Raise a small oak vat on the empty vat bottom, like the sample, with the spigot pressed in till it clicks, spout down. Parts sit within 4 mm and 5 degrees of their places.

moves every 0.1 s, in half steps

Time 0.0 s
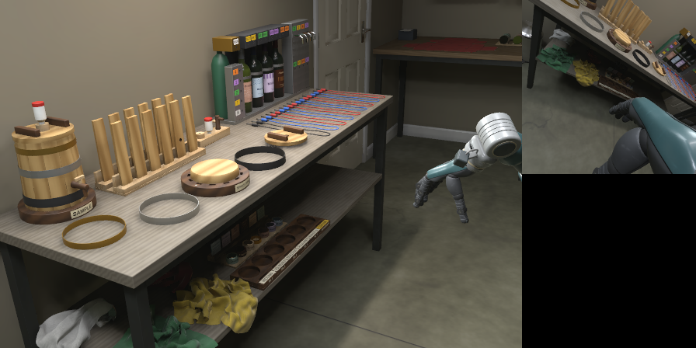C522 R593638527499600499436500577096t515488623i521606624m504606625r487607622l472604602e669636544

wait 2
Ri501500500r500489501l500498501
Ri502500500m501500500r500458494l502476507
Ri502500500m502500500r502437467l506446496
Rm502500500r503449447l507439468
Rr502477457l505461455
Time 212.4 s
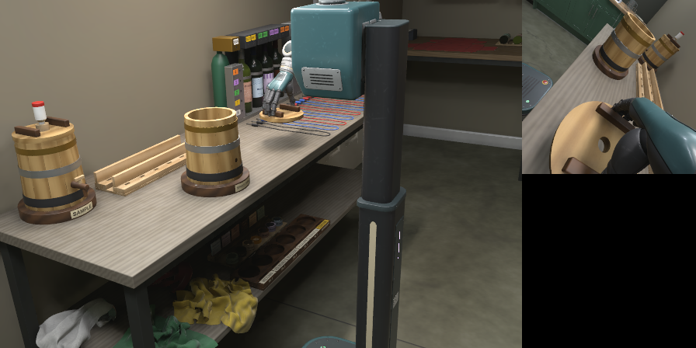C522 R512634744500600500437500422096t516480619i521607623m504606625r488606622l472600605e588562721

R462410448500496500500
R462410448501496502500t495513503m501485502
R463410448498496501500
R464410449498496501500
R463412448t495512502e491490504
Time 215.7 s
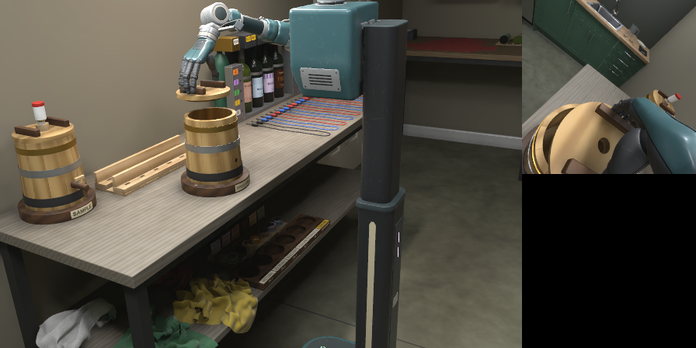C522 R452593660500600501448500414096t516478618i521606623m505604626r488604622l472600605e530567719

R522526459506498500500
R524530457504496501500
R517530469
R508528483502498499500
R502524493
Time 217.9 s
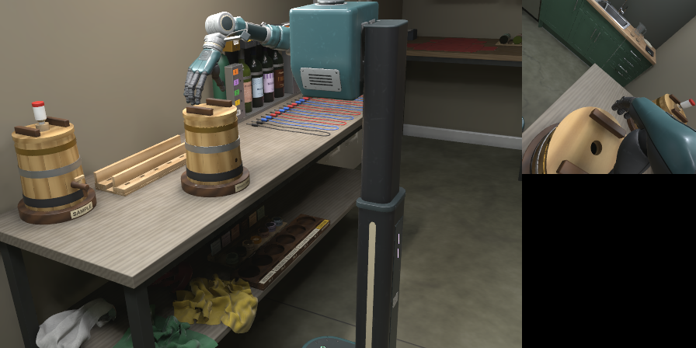C522 R456597653499600503450503413096t514471614i521616617m505617619r488616616l472608600e529570718

R501458498r500506496
R499476498t501501500l499505495
R501492496i500501499m500501499r500501499
hold
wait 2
Rt500502502i500498502m500499501r500499501
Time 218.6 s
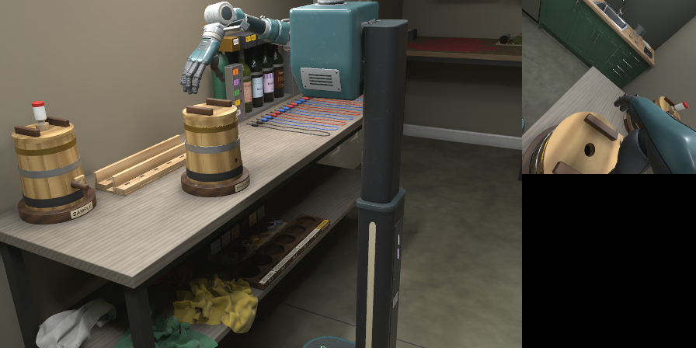C522 R456592652500600504450503413096t515471613i521621614m504622615r488623611l472617593e528567719

Rt501506505i501493506m501496504r499476506l500494505
Rt501511507i502488508m502490507r500437495l502464514
Rt499514507i502487508m502487508r502425469l506431497
Rt501511505i501491505m501488506r503447452l507432465
Rr502479465l505462457
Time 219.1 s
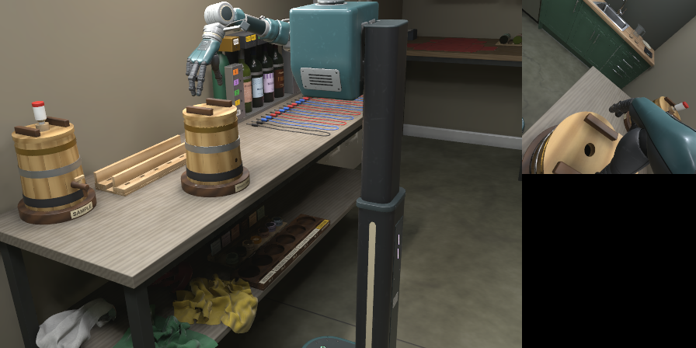C522 R456592653500600504450503413096t515487622i523608624m506608624r489541577l478540580e528567719

Rt500502501l501492472
Rl500500489
Rr500500498
Rr500500495l501500496
Rr500501496l501500498
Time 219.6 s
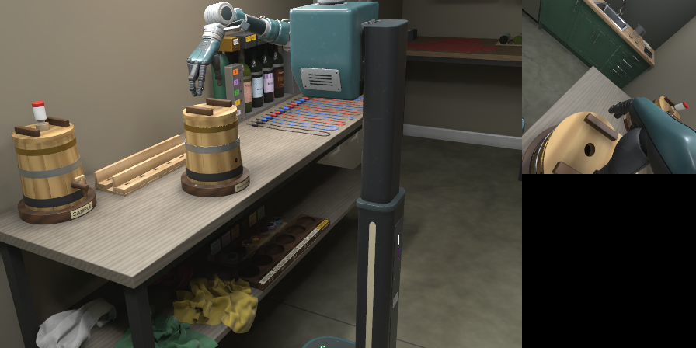C522 R456592653500600504450503413096t515487623i523606624m506606625r490540568l479539560e528567719

Rr500500498 B500499500
Rr500500499 B501496500
B502489500
B504480500
B506471499
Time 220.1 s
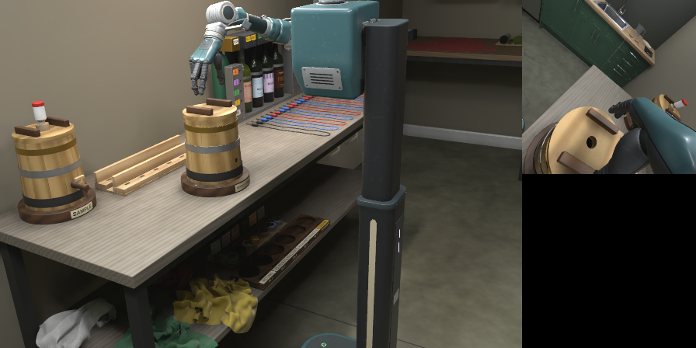C522 R458592657500600504450503413096t515487623i523606624m506606625r490540567l479539559e530567723

R503500503 B507464499
B508458499
B509454500
B510452500
B510451500
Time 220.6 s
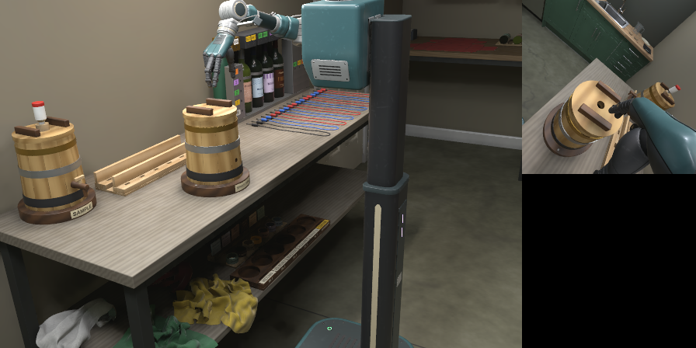C522 R466592682500600504450503413096t515487623i523606624m506606625r490540567l479539559e538567745

B510451499
B510453499
R501498496 B509456499
B508461500
B507466500
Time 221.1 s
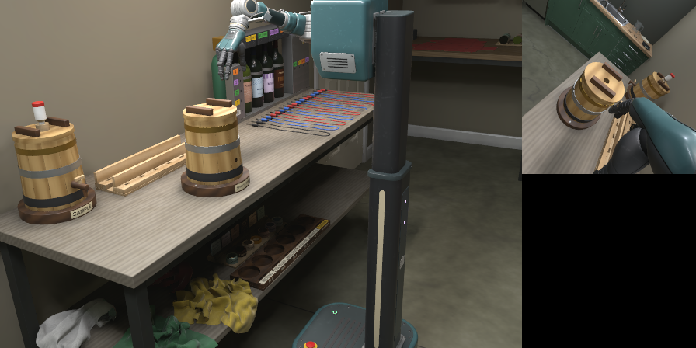C522 R475592705500600503450503414096t515487623i523606624m506606625r490540567l479539559e546567769

B506473500
B504481500
B502490500
hold
hold
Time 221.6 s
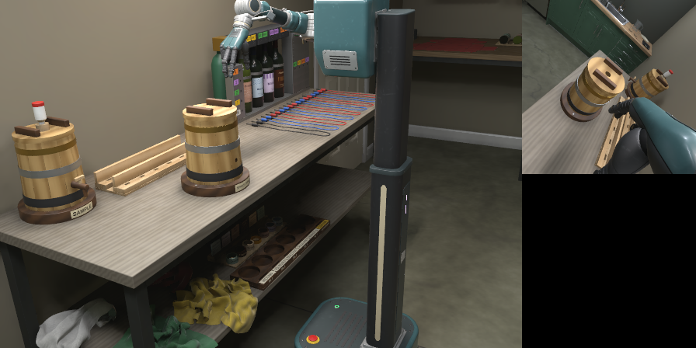C522 R477592712500600504450503414096t515487623i523606624m506606625r490540567l479539559e549567778

hold
hold
hold
hold
hold
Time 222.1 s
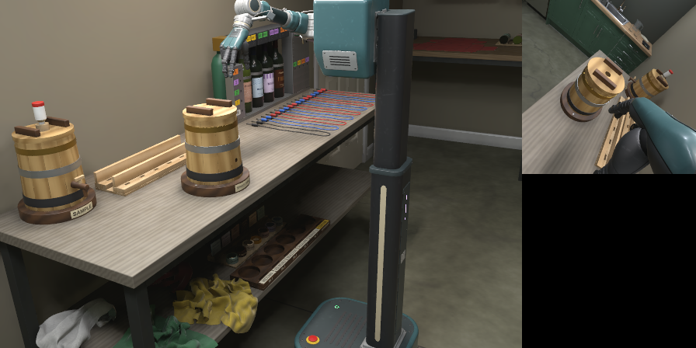C522 R477592712500600504450503414096t515487623i523606624m506606625r490540567l479539559e549567778

hold
hold
hold
hold
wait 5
R490516509500506500500t500511501i501495501m500494500
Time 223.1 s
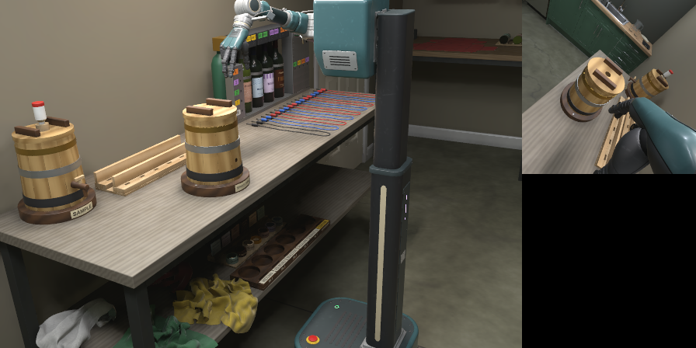C522 R476592712500600504449503414096t515488623i523606624m506606625r490540567l479539559e549567778

R476534525500514500500t500516501i501489501m500489500
R461552539500522500500t500516501i500487501m501487500
R451564548498528501500t500514500i500488500m501487500
R447572551498530501500t500506500i500488500m500487500
R447572551501530502500t500505500i500489500m500490500
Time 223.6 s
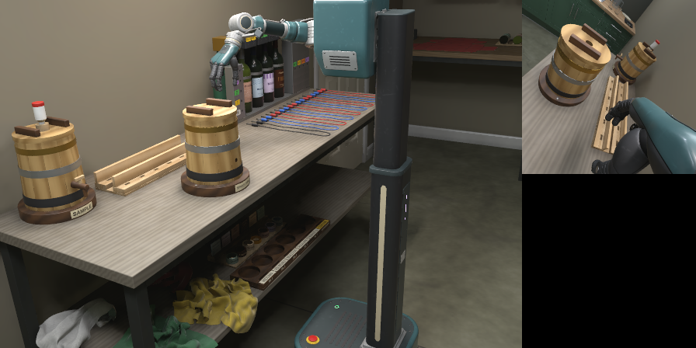C522 R464608724501600502431502428062t515508624i524586625m506586625r490540567l479539559e551573777

R447570551501530502500t500504500i500495500m500495500
R447570551501530502500m500499500
R447572551500530500500t501511500i500496500m500496500r500501498l500501499
R447572551500530500500t500502500i500498500m500499500r500500499l500501500
R448570553501530502500t501509499i500494499m500494499r500500498l500500499e479520483
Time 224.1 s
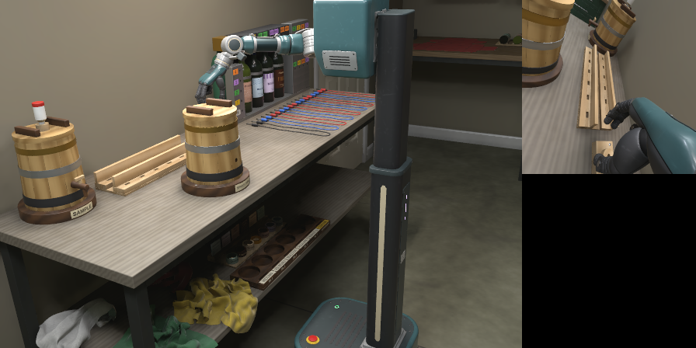C522 R449628739502600501414502450049t515516624i524580625m506581625r490540566l479540559e548581773

R447570551501530502500t500496500i500501500m500501500r500500501l500500501
R447568551501532502500
R451568548501530502500r500500501
R461554539501524502500
R472538526501516502500
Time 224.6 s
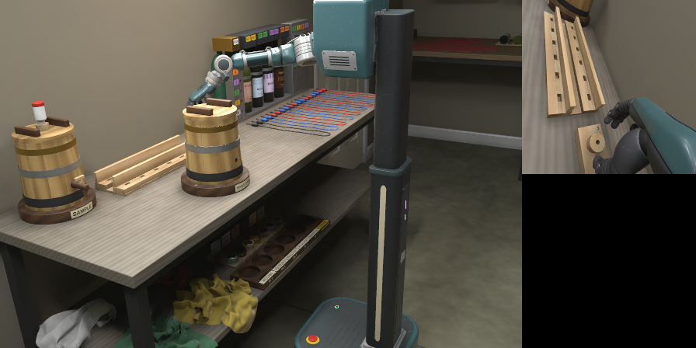C522 R436645752501600500404501473053t515513624i524581625m506581625r490540566l478539560e540586766

R485518512501508502500t500499500
hold
hold
hold
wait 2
R499498496
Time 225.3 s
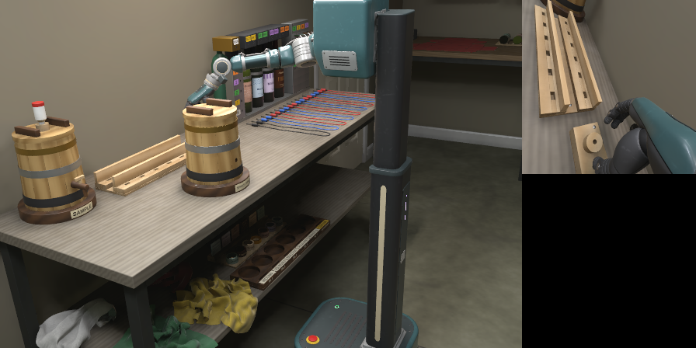C522 R435646753501600500403501475054t515512624i524581625m506581625r490540566l478539560e539587764

R498498494
hold
hold
hold
R498514494500502500500
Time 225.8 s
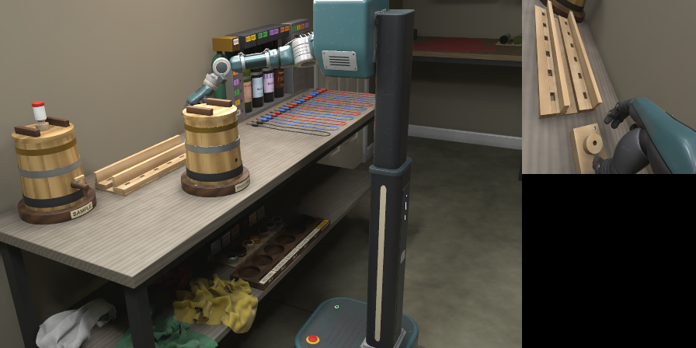C522 R434646753500600500403500475054t515512624i524581625m506581625r490540566l478539560e539587764

R494530491
R496540491
R497538495t500503500i500497500m500498500
R501536498t500505500i500495500m500495500
R501530498t500505500i500495500
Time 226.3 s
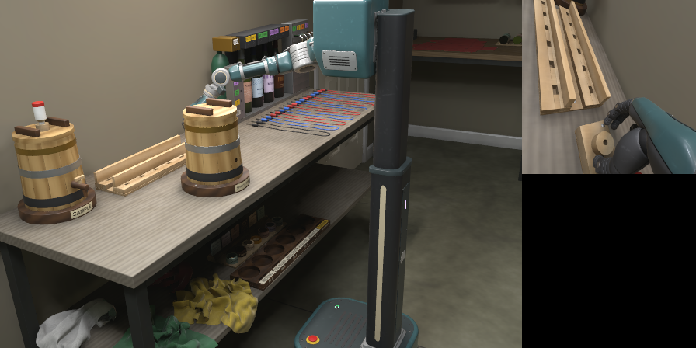C522 R433657752501600500403501476047t515516624i524578625m506578625r490540566l478539560e537591760

R501516496t500504500i500495500m500495500
Rt500504500i500495500m500495500
Ri500495500m500495500
Rt500504500i500495500m500495500
Rt500504500i500495500m500496500
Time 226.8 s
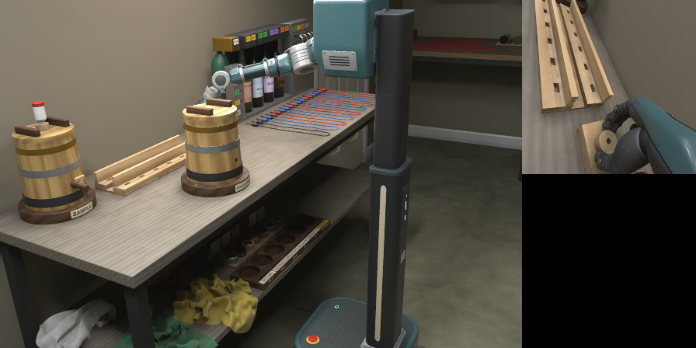C522 R433658752501600500403500476035t515521624i524570625m506571625r490540566l478539560e536592759

R501500498t500504500i500495500m500496500
Rt500499500i500495500m500495500
Ri500495500m500501500
Ri500494500m500501500
Ri500494500
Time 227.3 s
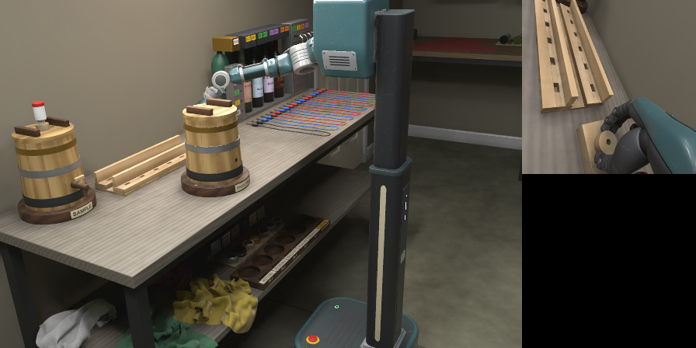C522 R433658752501600500403500476032t515519624i524563626m506569625r490540566l478539560e536592759

R501496498t500506499i500498499m500497499r500500499
R501482498t501512498i499497498m500494498r500500497l500500498
R501464498t501515498i499496498m500493499l501500497
R501450496t501514498i499494498m500494499r500500497e502476516
R500440494t501515497i498492498m499493498r500500497l501501497e501472518
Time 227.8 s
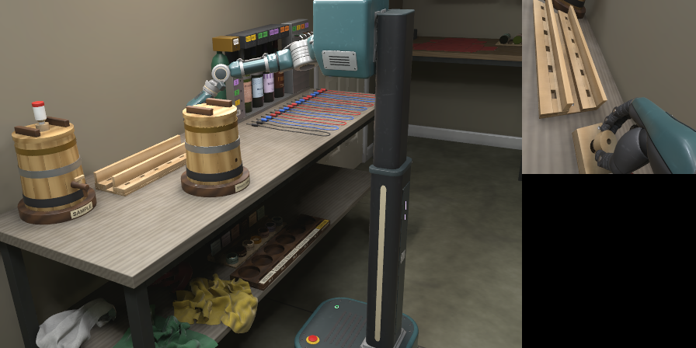C522 R433650752500600500403500476028t515522624i524564625m507567625r490540563l479540557e537589762

R502422485t501517496i498490497m499492497r500500497e504468522
R505406472r500500497l500500498
R511402454t501519496i499489497m500490497r500500497l500500498
R514408436t502521494i499488496m500489496l500500498
R515410430t502524493i498487496m500488496r500501497l500501498
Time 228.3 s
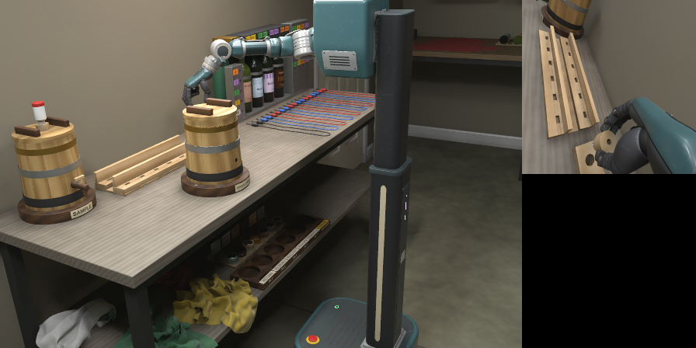C522 R436626741500600500403500476027t515522624i524563625m506567625r490540559l478540553e539581768

R515412430t502527492i498486495m500487495l500501498
R515412430
R517412429r500501499l500501499e482464503
R518414425e477462500
R518422419
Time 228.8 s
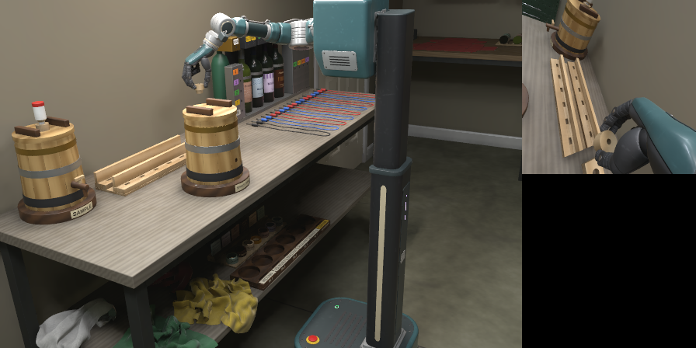C522 R441603722500600500403500476027t515523624i525562625m507567625r490541557l478542551e535572769

R519440408r500502499
R523458399
R525478392
R524492388
R524498388
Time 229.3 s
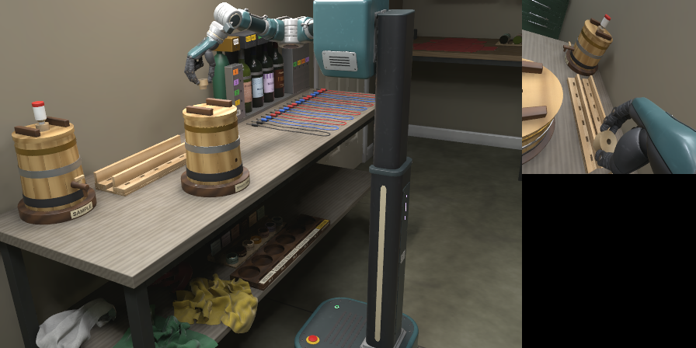C522 R447595695500600500403500476027t515523624i525562625m507567625r490543556l478542551e525569762

R526500388t503523494i497488497m499489496r499500500
R526500388t503525493i497487496m499488495e454500452
R526500388499498498500t503527492m499487495e453498446
R527500390i497486495e450496437
R525500392t502519495i498490496m499491496
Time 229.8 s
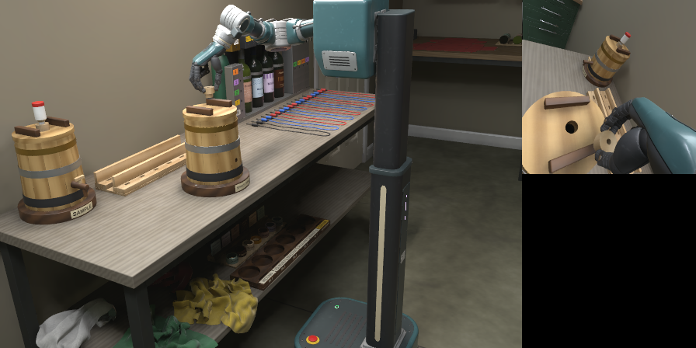C522 R455595666501600500403501475027t516523624i524562626m506566625r490543556l478542551e512569747

R520500412m499491497
R516500436i498490497
R510500466
hold
hold
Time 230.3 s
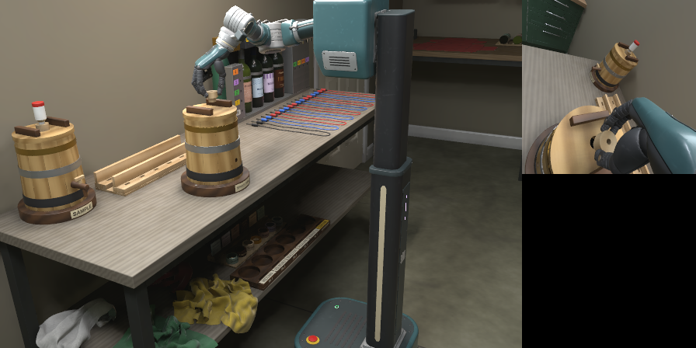C522 R457595654501600500403501475027t516522624i524563626m506566625r490543556l478542551e506569737

hold
hold
Rt500519496
R502500499
hold
hold
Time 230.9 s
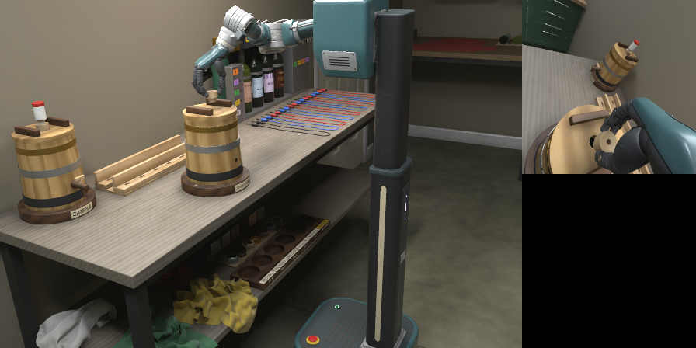C522 R457595655501600500403501475027t516522625i524563626m506566625r490543556l478542551e506569737

hold
R497510495504500501500
R490522492507502502500e495488495
R489524490507502502500e492478494
R492522492507500502500e493478496
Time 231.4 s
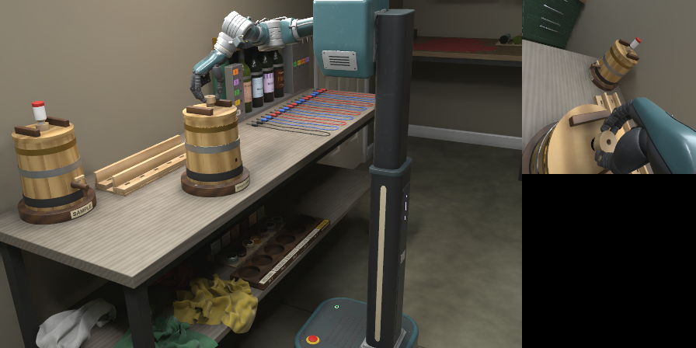C522 R455600654500600504403501476027t516522625i524563626m506566625r490543556l478542551e505567736

R497518495e496484499
R499514498e499488504
R500512500e502490508
R502514499e502492506
R501510498e502496506
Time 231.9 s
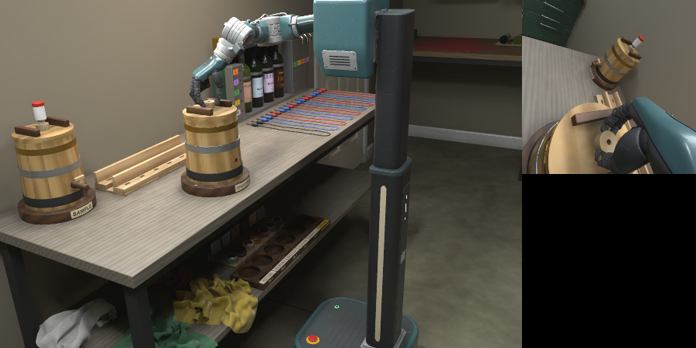C522 R455603654499600505403501476027t516522625i524562626m506566625r490543556l478542551e504563736

Rt500522494i498489496m501490496e501500502
Rt500525493i498488496m500489496
Rt501527491i498487495m500488495
Rt500521495i499490497m500491497
R501500498t500507499i500497499m500497499
R501496498t500499500i500501500m500501500
R501488498498500499500t500499500i499502500m500501500
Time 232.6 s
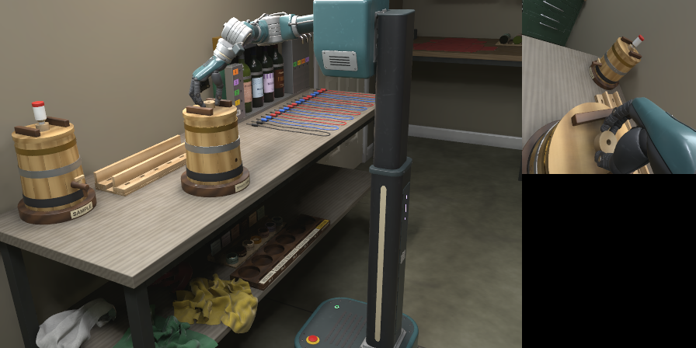C522 R455603654500600505403501476029t515521625i524563626m506567625r490543556l478542551e504563736

R502478499494500500500t500499500i499502500m500502500
R505470503494500500500t500498500i500502500m500502500
R505470505494500500500t500495500i500507500m500505500r500499501l500499501
R503482503t500498500i500509500m500505500r500499502l500500503
R502494499t500501500r500498506l500499504
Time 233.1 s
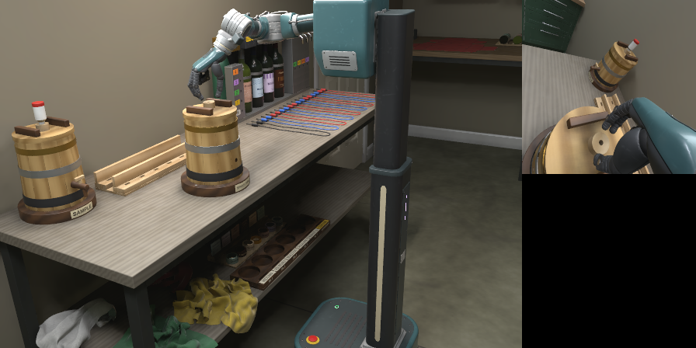C522 R455597654500600500403500476040t515516625i523570626m506572625r490542557l478541552e505561739

Rt500503500m500502500r500499504l501498506
Rt500506500i500496500m500497501r500499508l501498506
R501502498t500510500i500489500m500491501
Rt500513500i501487500m500488500
Rt500513499i500494499m500488499r500500501
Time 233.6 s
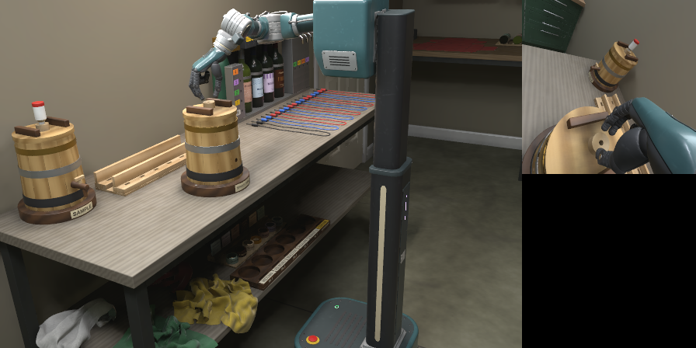C522 R455597654500600500403500476023t515527625i524564626m506565626r490540566l478539560e505561739

Rt500505499i500494499m500493499
Rt500504500i500497500
Rt500504499i500496500m500499499r500500499l501500499
Rt499500500i500499500m500500501r501500500l501500500
Rt500503499i500498500m500498500
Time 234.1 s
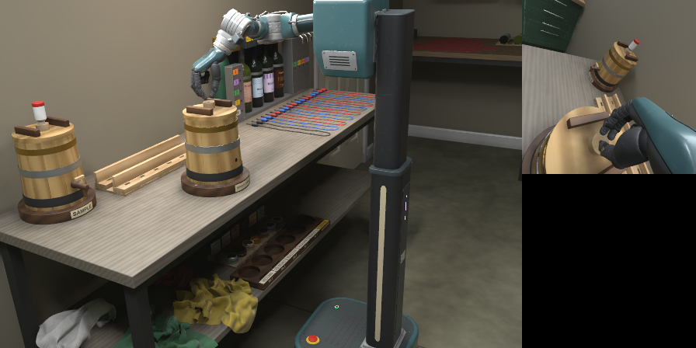C522 R455597654500600500403500476008t515535624i524558625m506559625r490540566l479539559e505561739

Rt501510497i499495498m500495498r500500498l500500498
R501502498t500501500i500499500m500499499r499500500l500499500
R501510498t499497501i500502500m500502500
R501518498t499494502r500500501l500500501
R502520499m500502501
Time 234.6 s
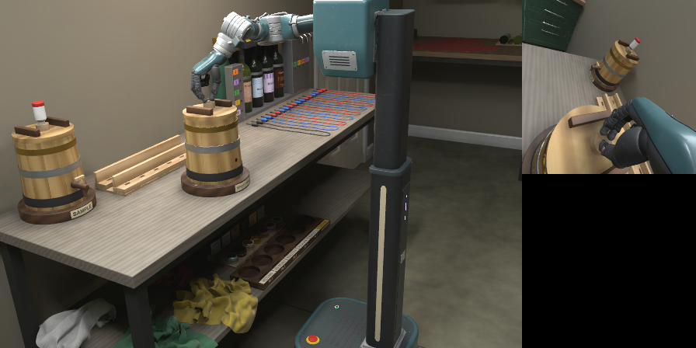C522 R455600654500600500403500476007t515536624i523558625m506558624r490540566l479539559e505563738

R502520499
R502526499i500501501
R502530499
R502534499m500501502
R500540500i501501501
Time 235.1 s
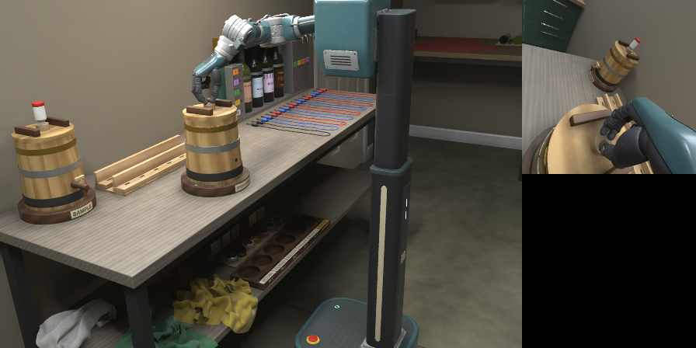C522 R455601654499600499403499476007t515536624i523558625m506558625r490540566l479539559e506564739

hold
Rt500495501i501505500m500505500
R501526498t500488501i501512500m500512500e503506505
R501510498t500484501i501516500m500516500e502496506
R501490498t500481502i501516501m500515501e499486504
